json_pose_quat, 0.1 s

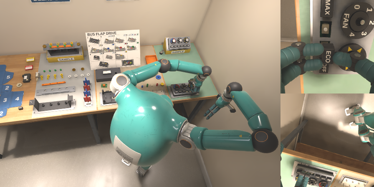R 290 -301 245, 0 0 -100, -93 36 0, 126, tips 0 -75 146, 12 74 147, -12 74 147. L 499 -96 62, -1 11 -99, 68 73 8, 12, tips 0 16 129, 12 -13 130, -12 -13 130. Base. Camera -464 -175 1217, 49 27 -83, 58 -81 8
{"right": {"position": [0.290, -0.301, 0.245], "rotation": [0.002, 0.565, -0.825, 0.000], "gripper": 0.126, "thumb": [0.000, -0.075, 0.146], "index": [0.012, 0.074, 0.147], "middle": [-0.012, 0.074, 0.147]}, "left": {"position": [0.499, -0.096, 0.062], "rotation": [0.024, -0.366, -0.929, -0.052], "gripper": 0.012, "thumb": [0.000, 0.016, 0.129], "index": [0.012, -0.013, 0.130], "middle": [-0.012, -0.013, 0.130]}, "base": [0.000, 0.000, 0.000]}

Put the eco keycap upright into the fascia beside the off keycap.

{"left": {"position": [0.499, -0.097, 0.058], "rotation": [0.020, -0.365, -0.929, -0.059], "gripper": 0.000, "thumb": [0.000, 0.011, 0.127], "index": [0.012, -0.010, 0.129], "middle": [-0.012, -0.011, 0.129]}}
